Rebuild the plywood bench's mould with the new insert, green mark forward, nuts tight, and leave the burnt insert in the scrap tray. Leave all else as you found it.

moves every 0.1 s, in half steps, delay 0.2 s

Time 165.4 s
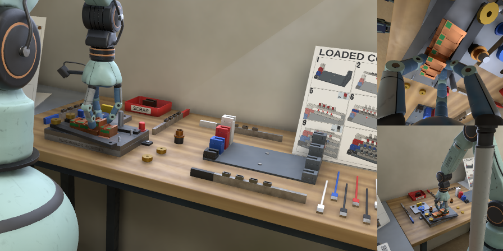C518 R452582493500600500539500592026t500465648i509510648m492511648e442446446

R503500505502500499500
R502498503503500498500
R501498502508500497500
R500500500512500496500
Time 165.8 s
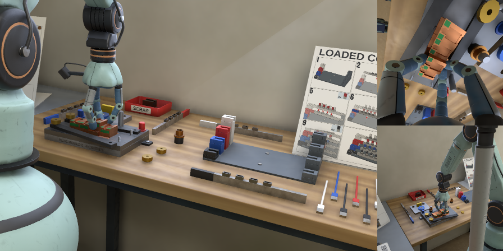C518 R453583493500600500539500592026t500465648i509510648m492511648e442447447

R499502498
R500504500502500499500
R500506500497500499500
R500508500497500502500
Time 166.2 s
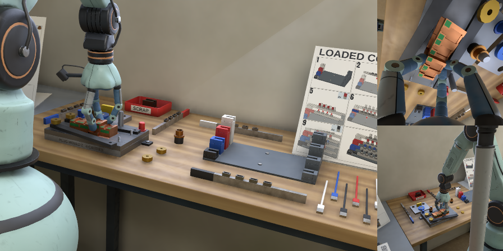C518 R453583493502600506539494592026t500464648i509510648m492510648e442446446

hold
hold
hold
R499498498t500504499i499495499
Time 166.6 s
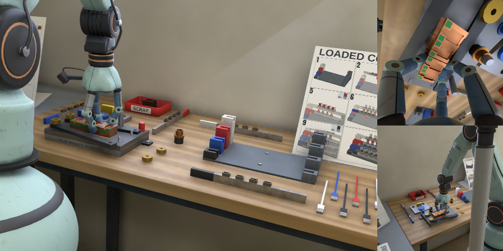C518 R453585493501600504539496592026t500464648i509510648m492510648e442447447

Rt500502499i499497499m502489497
hold
Rt500505499i499498499m501492498
Rt500507499
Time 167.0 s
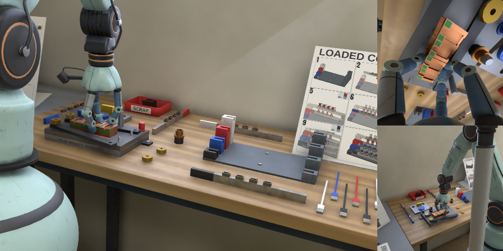C518 R453585493501600505539495592027t500462648i509510648m492509648e442447447

hold
Rt500495500i502497499m497498500
Ri502497500
hold
Rt500495500i501497499
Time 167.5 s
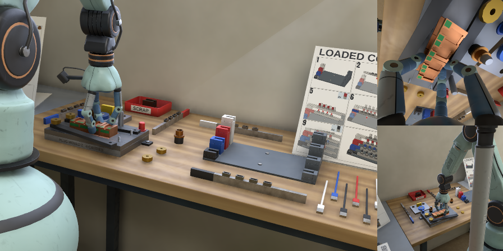C518 R453585493501600505539495592028t500461648i509510648m492509648e442447447

Ri501497499m498497500
Rt500496500i500496499
hold
hold
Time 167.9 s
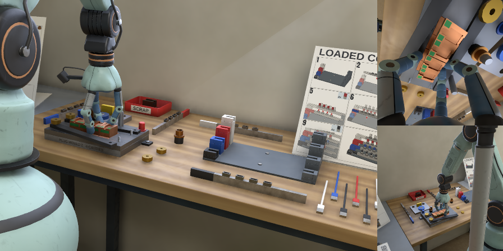C518 R453585494501600505539495592033t500454648i511509647m490510648e442447447

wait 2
R500496500t500497499i499494498
R502490503497500499500t500496499i499491497m498498500
R502478503t500498500i498489497m498498500
R500468500496500501500t500501500i497490496m498499500
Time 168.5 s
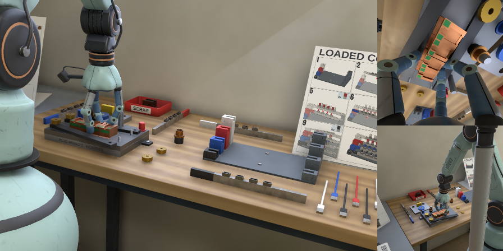C518 R453584494501600504539496592034t500451647i511507647m489509648e442447447

R499462498495500503500i497493497
R500464500495500503500i497497498
R501480502t500502500i500506502
Rt500503500i502507503
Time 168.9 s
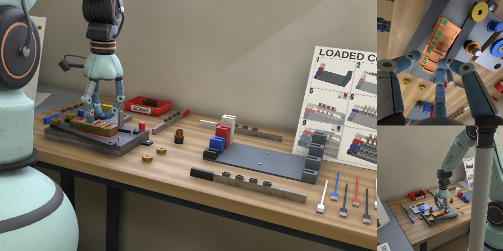C518 R453577494500600501539499592032t500451647i509498644m487507648e441444443

R500500500
Ri502503501
hold
R496510498499500498500
R493520493
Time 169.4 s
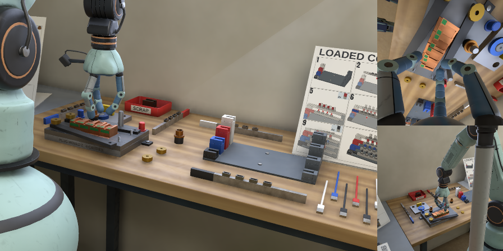C518 R453575494500600501540500592032t500454647i510505646m487507648e441444442

R493524493
R497520495
R499514498
R500510500
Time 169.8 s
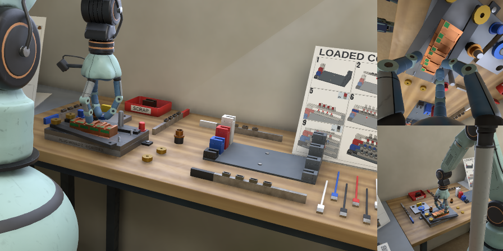C518 R452579493500600500539500592032t500454647i510506647m487507648e441445444

R501510502
R500512500m499500500
R499512498
R499512498498500501500
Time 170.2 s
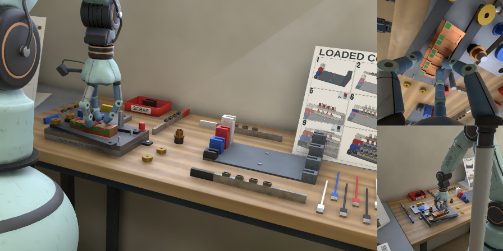C518 R452581493501600500539500592032t500454647i510506647m488506647e441446446

hold
Ri500501502
R499508498
R499496498i500502502
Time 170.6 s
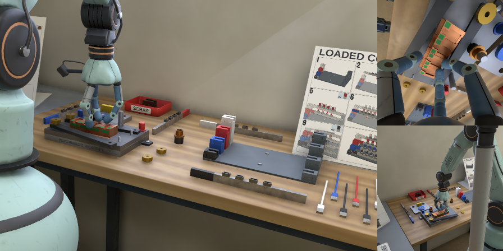C518 R452581493501600500540500592031t500454647i510505646m488505646e441446446

R500482500
R503472505
R507470507i500499499
R506482505
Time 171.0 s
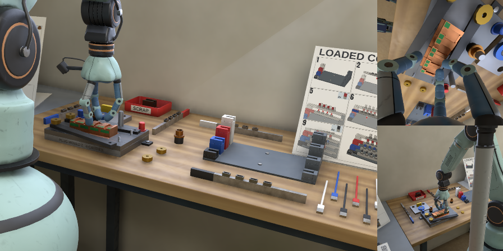C518 R452579493500600500540500592033t500454647i510507648m487507648e441445444

R502492503
hold
hold
R503500491500486500500t500513495i512507486m491506485
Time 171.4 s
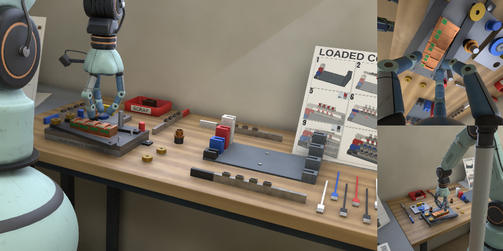C518 R453575494500600500540500592032t500454647i510506647m486507648e441444442

R507500478500470500500t500520486
R512500465500450500500i511506489
R514502454500434500500
R517502447500424500500t500502497
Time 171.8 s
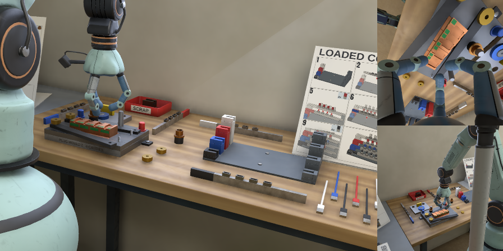C518 R454575491500600500525500597032t500471638i518511634m481510634e441443441

R519500443499420498500
R519500443499420498500
R517502444500418500500
R515508451500420500500
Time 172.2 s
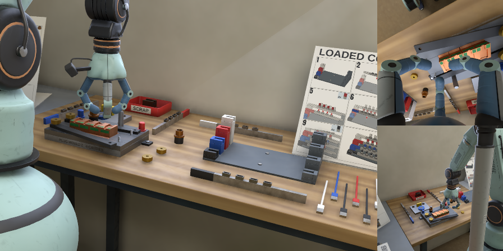C518 R458575479500600500468500595035t500475632i522513633m478512633e442440435

R513516462499426498500
R508526480499448498500
R502530496499472498500
R500520500
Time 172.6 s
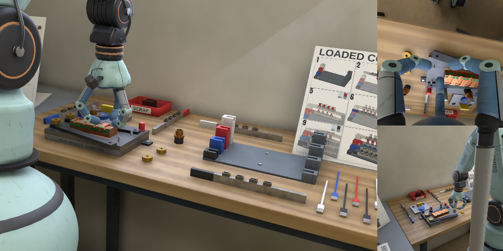C518 R461578470500600500422500563035t500475632i522513633m478512633e442439431

R500506500500498500500
hold
R499500498500500500500
R500502500
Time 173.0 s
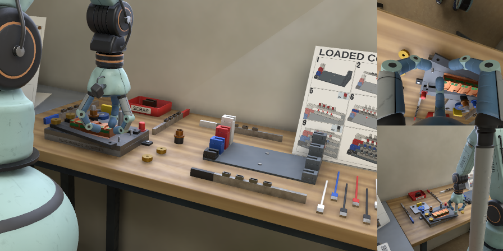C518 R461581470500600500418500557035t500475632i522513633m478512633e444441434

R497512499
R496524498
R498530497
R500532500
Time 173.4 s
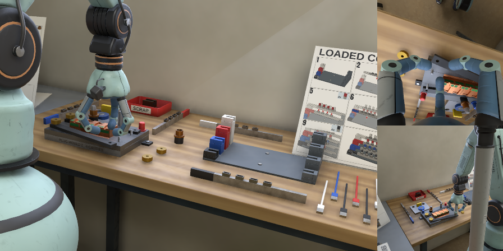C518 R461583469500600500418500557035t500475632i522513633m478512633e445441435

R500526500
R500520500
R500512500
hold
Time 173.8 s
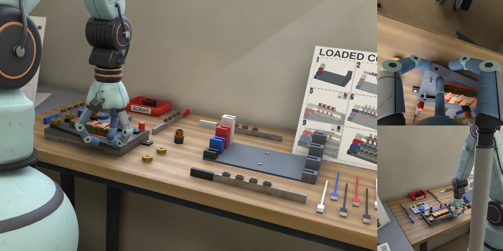C518 R461589469500600500418500557035t500475632i522513633m478512633e447445441

hold
Ri496497500m505498500
hold
Ri495497500
Ri495498500
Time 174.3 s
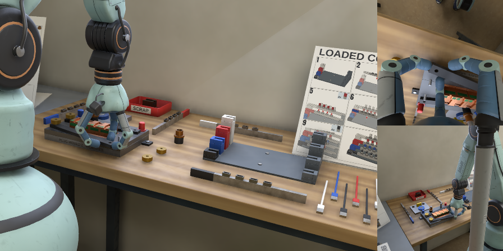C518 R461590469500600500418500557032t500475632i520511633m480511633e448445443

Ri495498500m499500500
Ri495498500
Rt500502500i498499499m502499499
Rt500505498i496497496m506497497
Rt500506497i494496495m509495495
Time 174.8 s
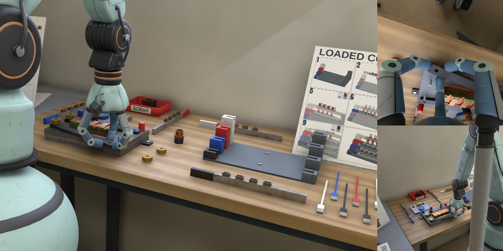C518 R460590469500600500418500557027t500475633i515509633m481511633e448445443

R500496500
R500490500
R500486500
R500482500i493498496m508497496
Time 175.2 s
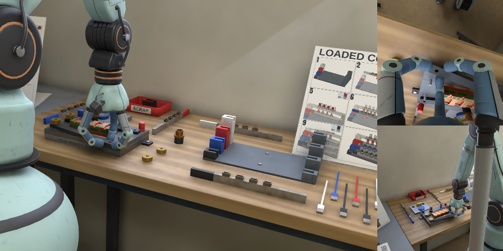C518 R461590469500600500418500557024t500476632i515508632m482509632e448445443

R498482501
R498486501t500504499i492497495
R499492503t500505499i491497494m509497495
R502496506500498500500t500505498i490496492m510496494
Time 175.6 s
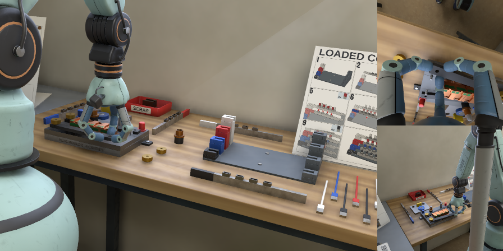C518 R461586469500600500418500557024t500477631i515508633m482509632e446443439

R506498513500494500500
R508498519500492500500
R509498523500492500500
R509498523500492500500
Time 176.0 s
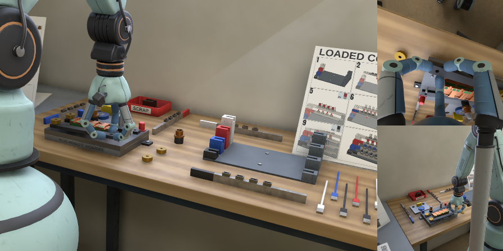C518 R462586471500600500416500555023t500478631i515507633m483509632e446443439

R510498522498492501500
R509498520500492500500i488498492m510497494
R505498514
hold
